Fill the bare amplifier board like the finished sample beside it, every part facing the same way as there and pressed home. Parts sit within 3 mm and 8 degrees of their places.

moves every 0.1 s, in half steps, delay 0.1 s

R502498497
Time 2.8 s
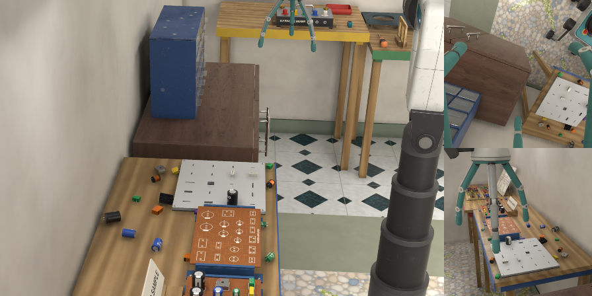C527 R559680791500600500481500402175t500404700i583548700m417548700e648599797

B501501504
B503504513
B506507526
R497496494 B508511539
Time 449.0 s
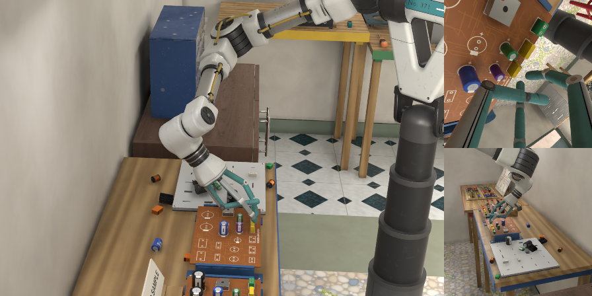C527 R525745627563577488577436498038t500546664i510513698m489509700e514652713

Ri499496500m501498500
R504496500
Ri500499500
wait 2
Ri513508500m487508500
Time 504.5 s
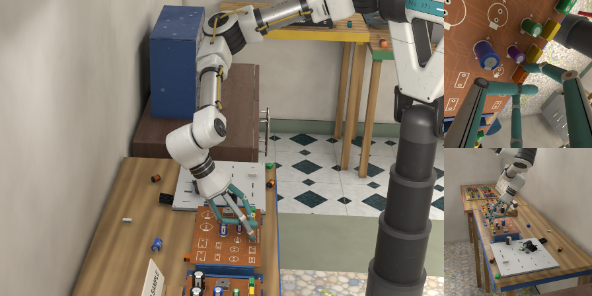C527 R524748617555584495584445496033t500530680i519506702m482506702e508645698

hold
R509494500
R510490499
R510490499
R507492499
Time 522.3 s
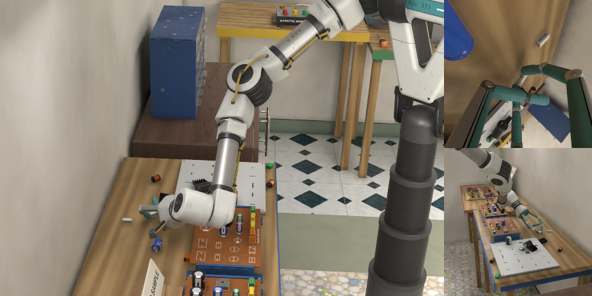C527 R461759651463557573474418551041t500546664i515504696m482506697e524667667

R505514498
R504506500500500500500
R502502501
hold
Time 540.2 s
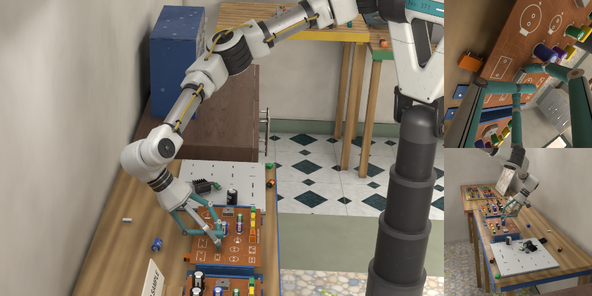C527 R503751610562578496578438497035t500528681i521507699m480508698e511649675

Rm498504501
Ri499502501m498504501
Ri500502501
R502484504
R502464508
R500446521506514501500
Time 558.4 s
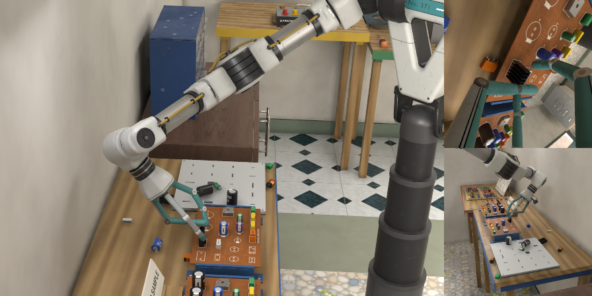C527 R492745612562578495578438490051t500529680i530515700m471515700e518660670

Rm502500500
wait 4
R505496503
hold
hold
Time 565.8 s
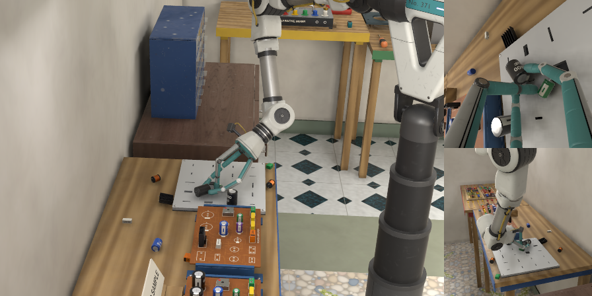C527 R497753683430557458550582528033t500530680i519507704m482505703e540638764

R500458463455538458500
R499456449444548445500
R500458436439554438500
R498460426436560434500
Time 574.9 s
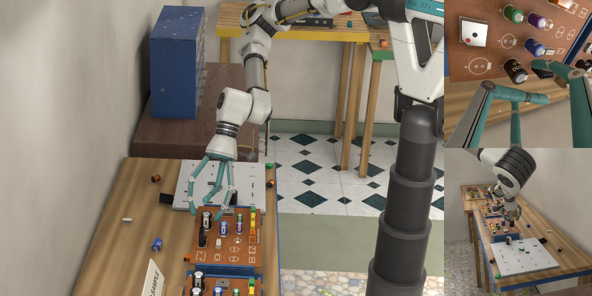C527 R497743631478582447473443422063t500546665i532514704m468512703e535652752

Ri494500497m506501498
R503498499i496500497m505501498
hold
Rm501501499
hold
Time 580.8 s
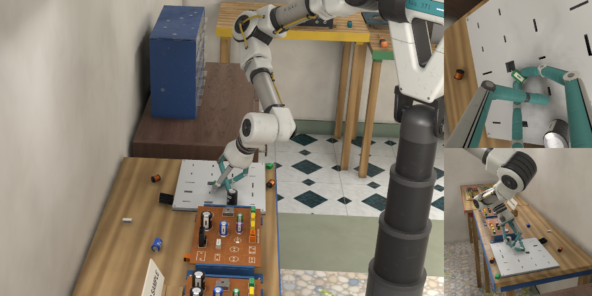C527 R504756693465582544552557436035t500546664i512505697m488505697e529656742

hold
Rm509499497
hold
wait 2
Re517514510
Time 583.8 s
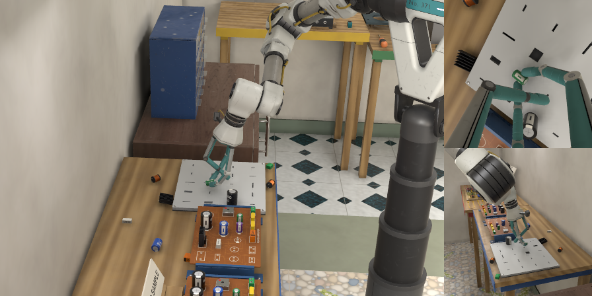C527 R497752687469595501595531506036t500546664i512506697m488506697e555657765

R474496481481400505500
R476500482479400513500
R478502483478402519500e464412503
R482506487478410522500e472442496
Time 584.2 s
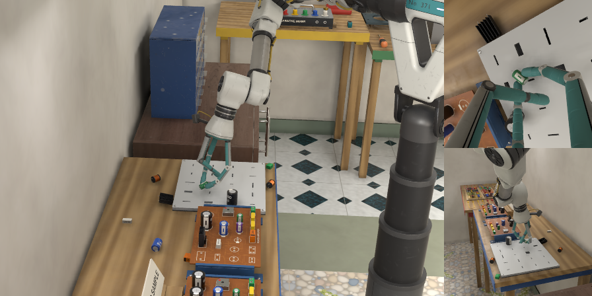C527 R493752683474593474576537554036t500546664i512506697m488506697e546634770

R485506489479422525500e476458493
R491506492482436524500e480476491
R496508495485450519500e488492493
R499506497490468513500e494504494
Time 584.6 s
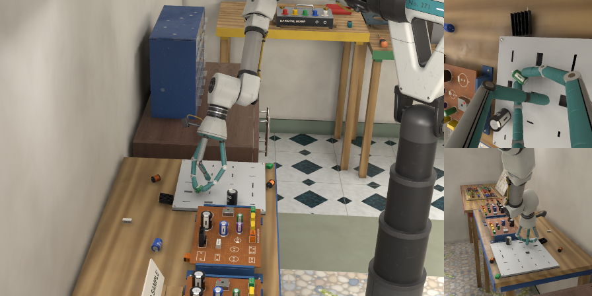C527 R490753680478585453540552576036t500546664i512506697m488506697e541626769

hold
hold
hold
hold
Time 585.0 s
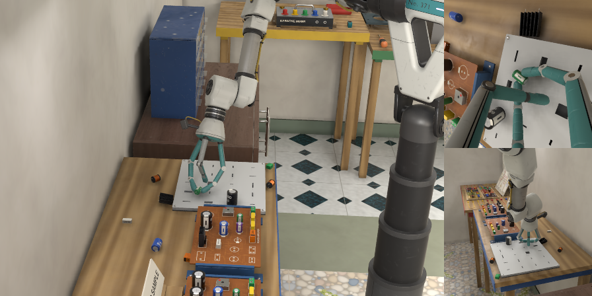C527 R490753679480583448530556577036t500546664i512506697m488506697e541626768

R504502505496500502500
R506506506494500503500
R506510506
R505510503
R503508499
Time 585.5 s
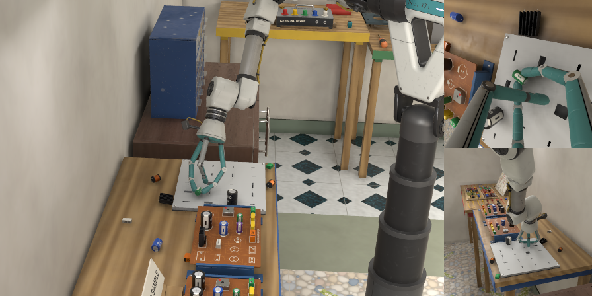C527 R490755680479581446529558576036t500546664i512506697m488506697e544629770

hold
hold
hold
hold
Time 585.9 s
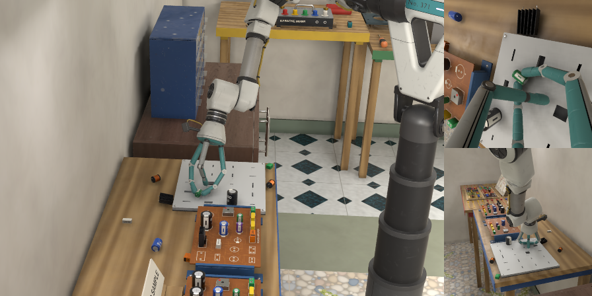C527 R490756680479581445529559576036t500546664i512506697m488506697e544630769

Ri509505500m491505500
Ri508505499m492504499
Ri508504499m492504499
Ri503501501m497502501
Ri499500502m501500503
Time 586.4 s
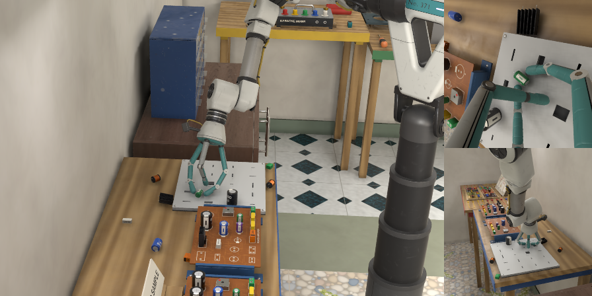C527 R490756680479581445529559576047t500546664i520511696m481510696e544630769

Ri497499503m503499503
Rm504498503
Ri497499501m505498502
Ri497500501m504499502
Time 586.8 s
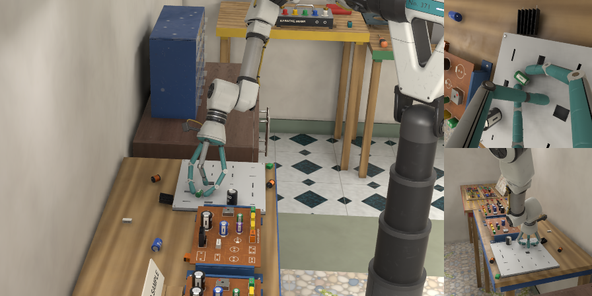C527 R490756680479581445529559576045t500546664i518510699m482509699e544630769

Rm502501501
Ri498501501m499504500
Ri500502501m496506498
Ri502503500m495506498
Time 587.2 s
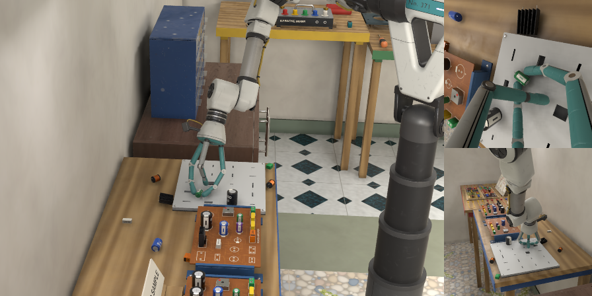C527 R490756680479581445529559576041t500546664i515509700m486508700e544630769

Ri504504499m495505498
R503490502i506505499m494504499
R503472502498500499500i507505499m494502501
R503462502497498501500i499498501m502497502
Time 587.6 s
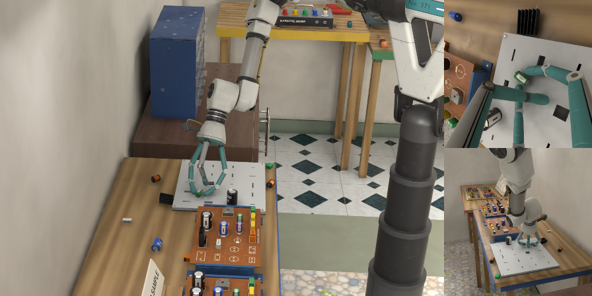C527 R490756680479581445529559576047t500546664i518511699m481513697e544630770

R504464505495496502500
R504476505494496503500i496497501
hold
hold
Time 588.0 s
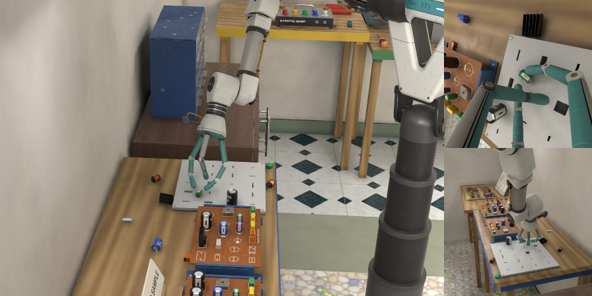C527 R491750681479580443528560575045t500546664i517510700m483510699e545626771

hold
R500502496503502499500
R501506494505502498500
R502500497503500499500
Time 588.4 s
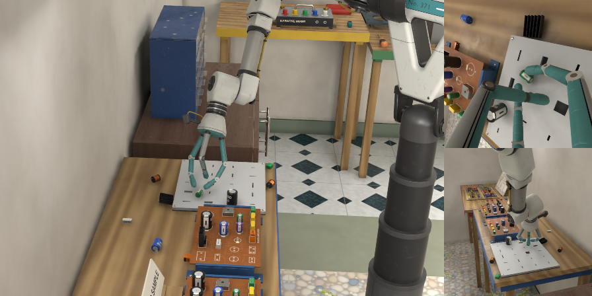C527 R491750681479579443527561574045t500546664i517510700m483510699e545626771

R503492502500498500500
R504490505497498501500
hold
hold
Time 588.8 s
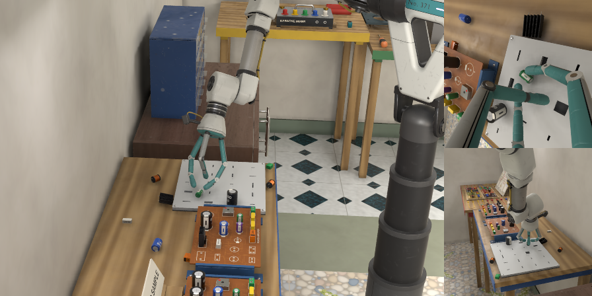C527 R491750681479580443527560575045t500546664i517510700m483510699e545625771

hold
hold
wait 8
R503510499
R501522498
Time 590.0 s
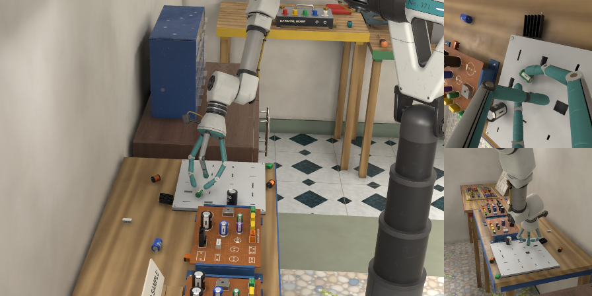C527 R491750681479579443527561574045t500546664i517510700m483510699e545625771

R501526498
R503524499
R503518499
hold
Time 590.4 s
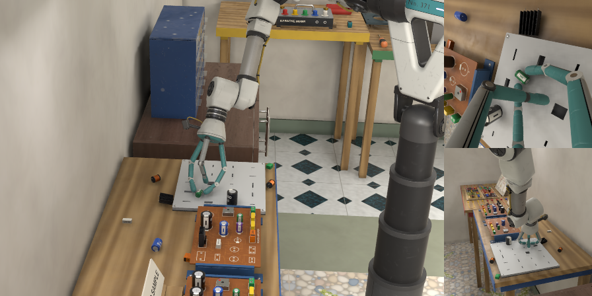C527 R491755681479579443527561574045t500546664i517510700m483510699e545629770

R503504499
hold
hold
Rm499501501
Ri500503500m499502501
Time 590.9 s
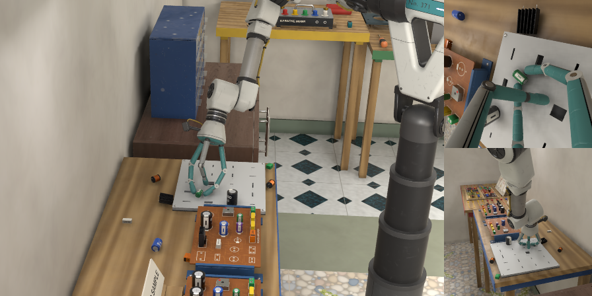C527 R491756681479579443527561574044t500546664i517509699m483509699e545631770

Ri500504501m498503502
Ri480491495m519491495
hold
Rm516491495
Ri487499496m514498496
Ri487501496m513501497
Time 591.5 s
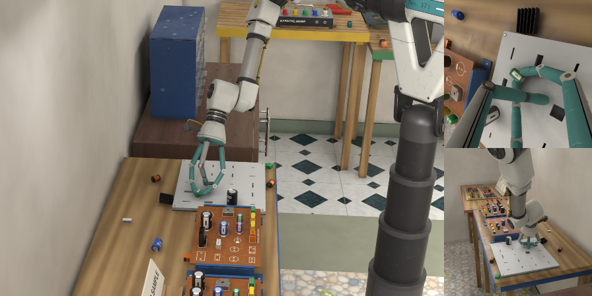C527 R491756681479579443527561574034t500546664i511503699m488502699e545631770

hold
Rm514500496
Ri487498496m514498496
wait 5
Re501508498
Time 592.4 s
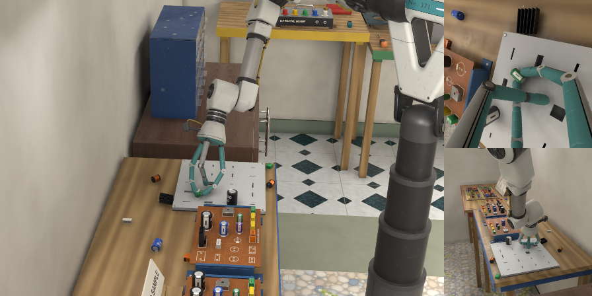C527 R491756681479579443527561574035t500546664i512505699m488504699e545631770

hold
Re504512500
Re508512502
Re512520502
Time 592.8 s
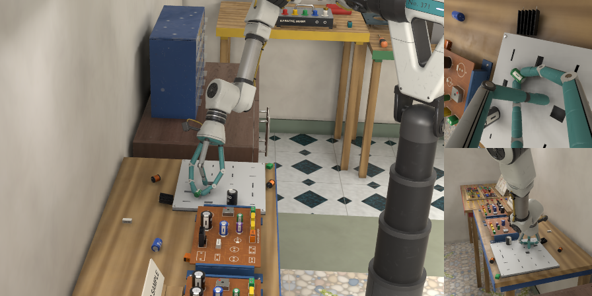C527 R490756681479579443527561574035t500546664i511505699m488504699e545631770

R503496499e516520504
Re519526504
Re524526507
Re528532507
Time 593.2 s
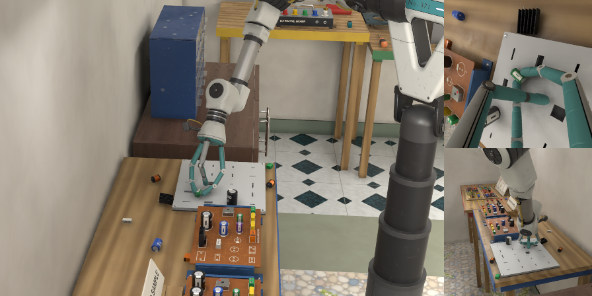C527 R490756681479579443527561574035t500546664i511505699m488504699e547634771

Re533538507
Re539544508
Re546550508
Re554558505
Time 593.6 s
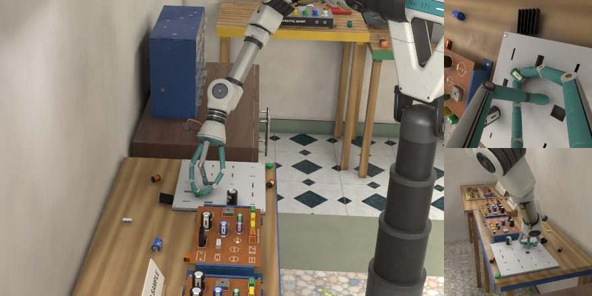C527 R491756681479579442527561574035t500546664i511505699m488504699e552638772

Re561566502
Re568576497
R503498499e574584491
R503494499e576588483
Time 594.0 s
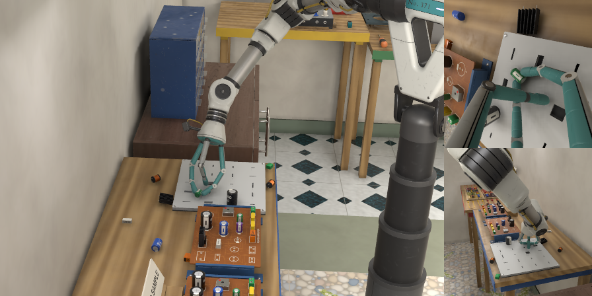C527 R491756681479579442527561574035t500546664i512505699m488504699e561648773

R505476496e560562488
R507454488504498500500e524514502
R512434470520496502500e454442513
R520428449535492504500e397400508
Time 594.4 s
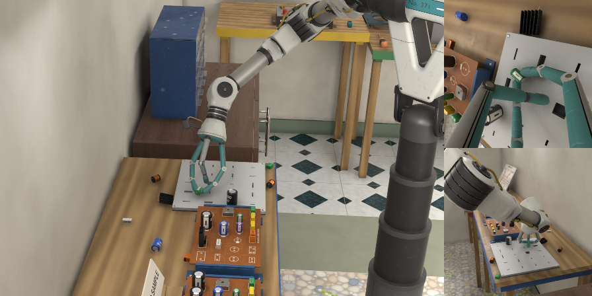C527 R491753680479579443527561575035t500546664i511505699m488504699e571658771

R524436433543490506500e383416487
R526454430545490505500e396462464
R525462431544490507500e397482446
R521468438543492506500e403498436
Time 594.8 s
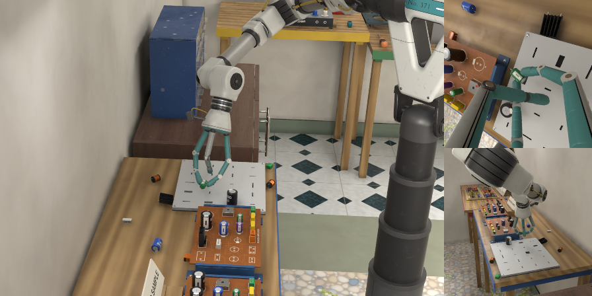C527 R495743672480589460521544587035t500546664i511505699m488504699e554645771

R518474444539492504500e422522431
R517480445536494502500
R520482445534492501500
R522484437538492501500
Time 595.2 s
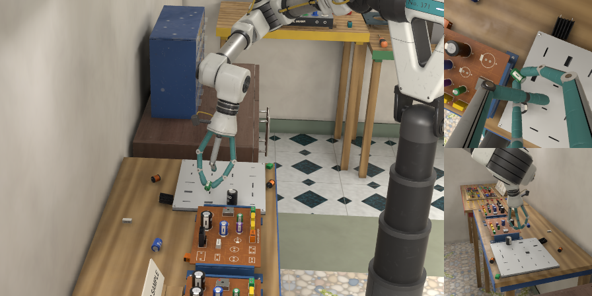C527 R498740663479596481516523596035t500546664i511505699m488504699e540649759

R526484425543490501500
R530486411548488500500
R534488400556486499500
R540490389562484496500e449562278
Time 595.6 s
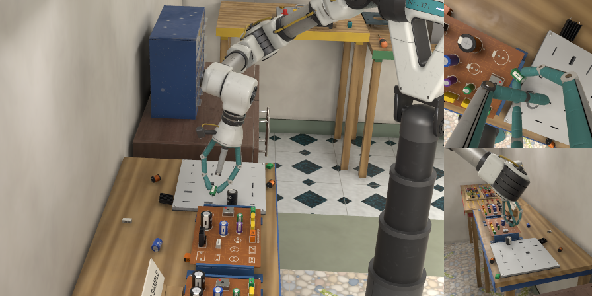C527 R502738653479598503510499599035t500546664i512505699m488504699e534666738

R542492390560486495500e431506281
R536494403553488496500e418452304
R528498422548490497500e423422328
R525502431546490496500e444416331
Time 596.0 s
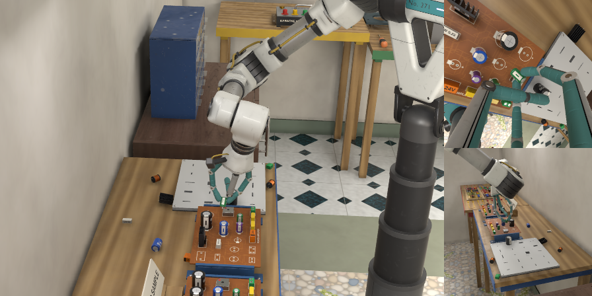C527 R509738636481592534501466594035t500546664i511505699m488504699e523671701

R526510425551490492500e475420304
R530518414556490490500e512430277
R528524415559490490500e551448276
R525528424553492491500e584472295
